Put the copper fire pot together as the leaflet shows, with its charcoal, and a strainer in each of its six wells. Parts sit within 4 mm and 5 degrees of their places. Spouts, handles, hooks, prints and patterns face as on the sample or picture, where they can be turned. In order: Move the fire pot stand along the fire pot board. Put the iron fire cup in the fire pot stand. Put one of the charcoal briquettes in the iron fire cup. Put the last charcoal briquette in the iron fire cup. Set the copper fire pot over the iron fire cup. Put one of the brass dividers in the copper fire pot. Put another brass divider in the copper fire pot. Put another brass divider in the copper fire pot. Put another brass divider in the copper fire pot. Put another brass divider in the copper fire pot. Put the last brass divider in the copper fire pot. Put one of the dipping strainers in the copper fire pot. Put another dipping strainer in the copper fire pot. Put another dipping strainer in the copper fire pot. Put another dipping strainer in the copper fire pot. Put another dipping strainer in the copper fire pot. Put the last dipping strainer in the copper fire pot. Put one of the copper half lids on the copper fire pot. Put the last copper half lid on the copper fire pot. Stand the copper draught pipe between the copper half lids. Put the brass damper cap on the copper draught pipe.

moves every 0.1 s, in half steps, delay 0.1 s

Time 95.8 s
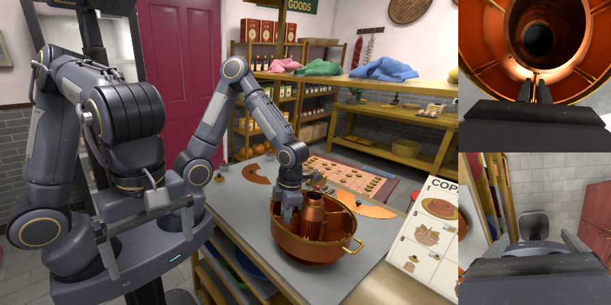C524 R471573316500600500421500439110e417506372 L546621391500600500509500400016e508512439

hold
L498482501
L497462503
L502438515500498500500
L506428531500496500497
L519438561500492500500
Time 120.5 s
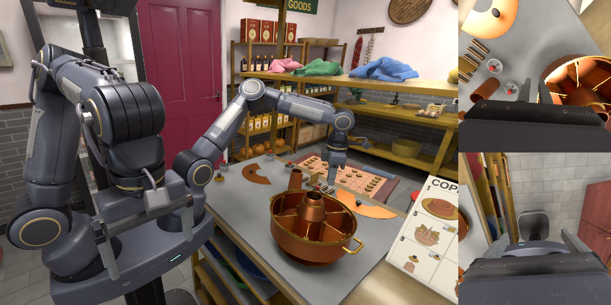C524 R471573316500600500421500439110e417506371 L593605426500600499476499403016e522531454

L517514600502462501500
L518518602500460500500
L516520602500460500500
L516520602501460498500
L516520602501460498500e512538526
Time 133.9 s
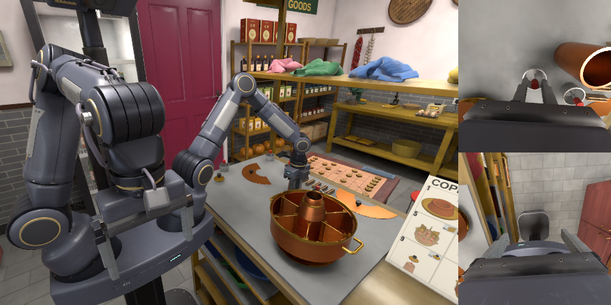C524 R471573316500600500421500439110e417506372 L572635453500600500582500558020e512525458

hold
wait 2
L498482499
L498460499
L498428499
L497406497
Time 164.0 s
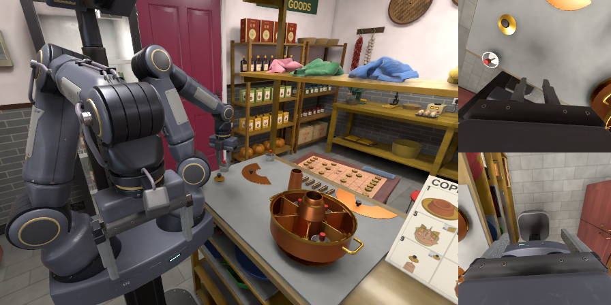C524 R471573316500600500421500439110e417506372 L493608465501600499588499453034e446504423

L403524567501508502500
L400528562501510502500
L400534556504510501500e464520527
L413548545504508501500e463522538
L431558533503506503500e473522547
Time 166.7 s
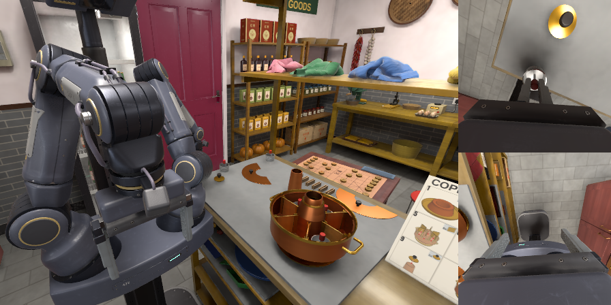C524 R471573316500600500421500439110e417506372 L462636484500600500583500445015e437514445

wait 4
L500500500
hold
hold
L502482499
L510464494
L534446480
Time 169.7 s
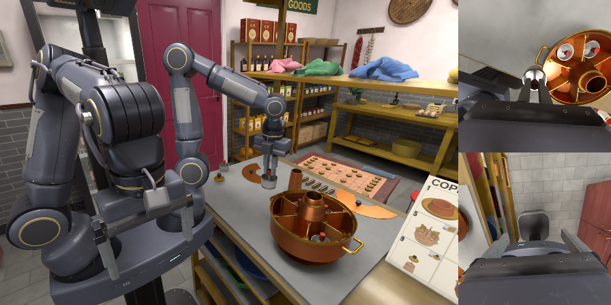C524 R471573316500600500421500439110e417506372 L536592417500600500581500441015e466502431

L542480397
L539486393
L531498399498502499500
L524520411
L516542432
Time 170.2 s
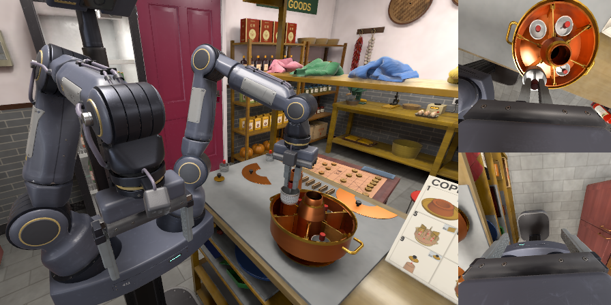C524 R471573316500600500421500439110e417506372 L548588388500600501580501440015e487504433

L508548463
L500542485
L496526501
L496514501
L498504501
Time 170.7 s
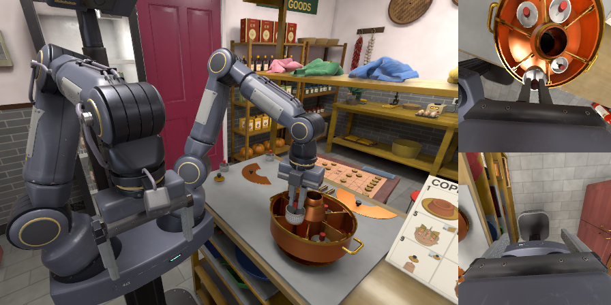C524 R471573316500600500421500439110e417506372 L550598381500600500580500440015e499507431

hold
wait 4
L496496501
hold
hold
hold
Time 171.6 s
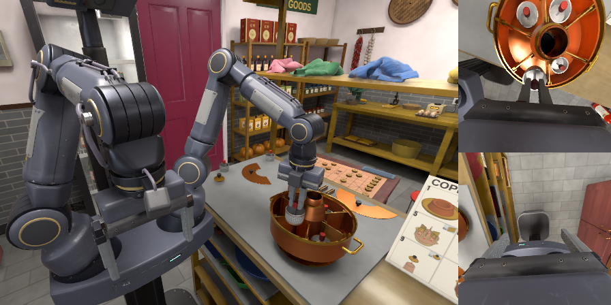C524 R471573316500600500421500439110e417506372 L550599381500600500580500440015e499507431

L498510501
L498522501
L496538501
L496548501
L498560501
L498566501
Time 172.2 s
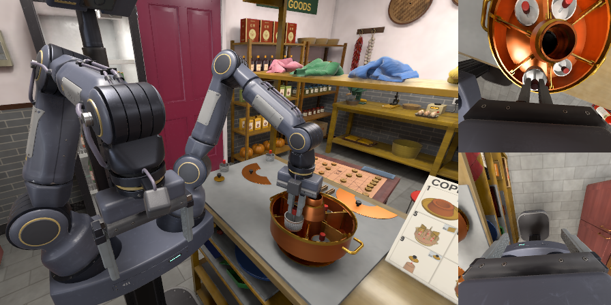C524 R471573316500600500421500439110e417506372 L549606381500600500580500440015e503508431

L496560499
L496544499
L498526501
L498516501
hold
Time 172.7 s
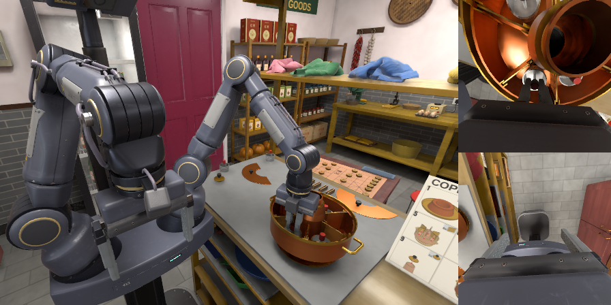C524 R471573316500600500421500439110e417506372 L549620382500600500580500440015e511512429

hold
hold
L496500499500500500515
hold
hold
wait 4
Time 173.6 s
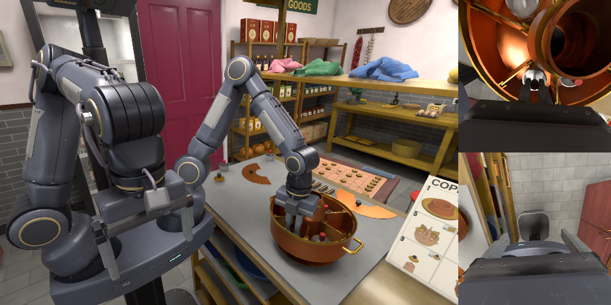C524 R471573316500600500421500439110e417506372 L550621381500600500580500440018e512512429

L498498501
hold
hold
L496480501
L495458503
L493428511500502500500
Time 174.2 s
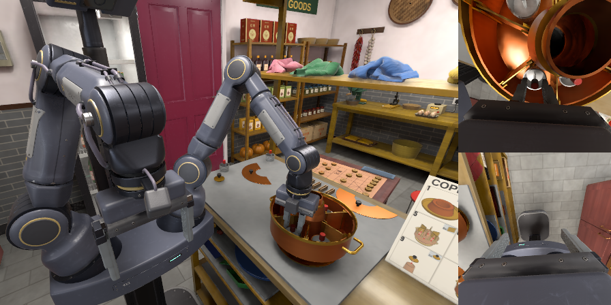C524 R471573316500600500421500439110e417506372 L549619382500600500580500440030e512512429

L489412524500504500504
L478418552500506500500
L468438580500510500500
L461458599500512500500
L458472603500512500500
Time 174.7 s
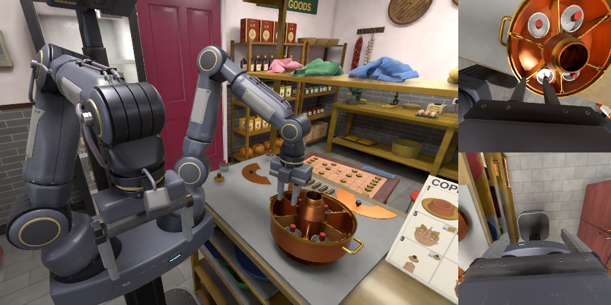C524 R471573316500600500421500439110e417506372 L545601394500600500576500435034e491504433

L457482605502512501500
L457490606502512501500e419492484
L458494609502512501500e430496481
L459496607500512500500
L459500607499512502500
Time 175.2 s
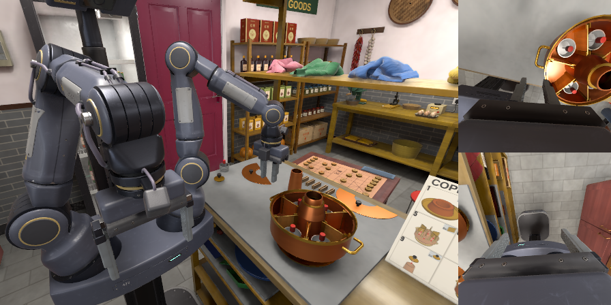C524 R471573316500600500421500439110e417506372 L535598421501600500569500428034e468501430

L459504607502512501500
L458508609502514501500
L459512605502514501500
L459514607502512501500
L459516607502512501500
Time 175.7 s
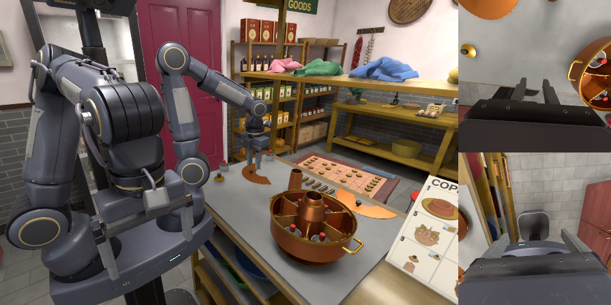C524 R471573316500600500421500439110e417506372 L524600448500600499561499421034e459502428

L461516607502512501500
L461518606502512501500
L461520606502512501500
L461522606502514501500
L461522607502514501500
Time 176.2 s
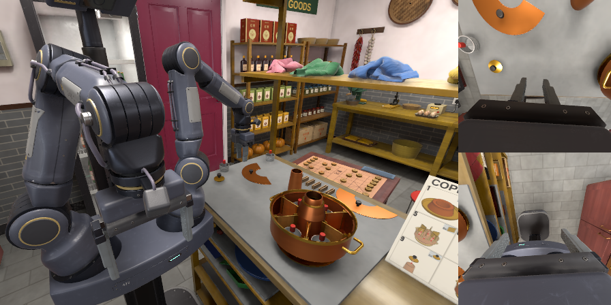C524 R471573316500600500421500439110e417506372 L514604475501600499553499415034e466502430

L462522602502512501500e622512510
L464518596502510501500e673528497
L469514585504510501500e690554501
L469514585504512501500e671574527
L467520591502512501500e623582560
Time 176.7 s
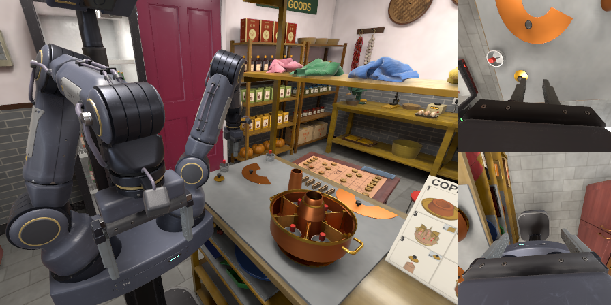C524 R471573316500600500421500439110e417506372 L506609497500600499545499411034e500507432

L464524596501512498500e579580583
L461530599501512498500
L460536595501512498500
L467548578502510501500
L476556558502508501500
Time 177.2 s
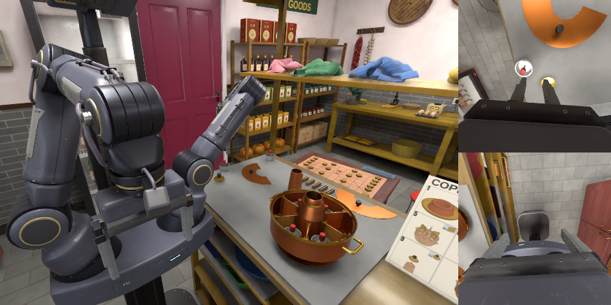C524 R471573316500600500421500439110e417506371 L497617523500600499535499406034e520528453

L487552532
L495540509
L498524499
L499514498
hold
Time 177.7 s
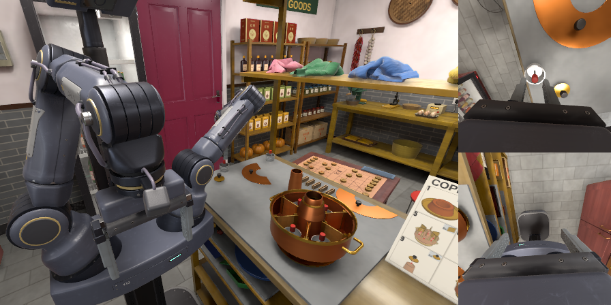C524 R471573316500600500421500439110e417506371 L495628529500600500532500405034e521537463

hold
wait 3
L499500498
L501500498
hold
hold
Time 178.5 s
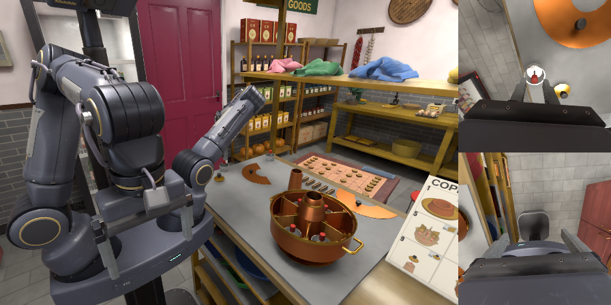C524 R471573316500600500421500439110e417506372 L495629529500600500532500405034e522538463

hold
L499514498
L499528498
L496532499
L496526499
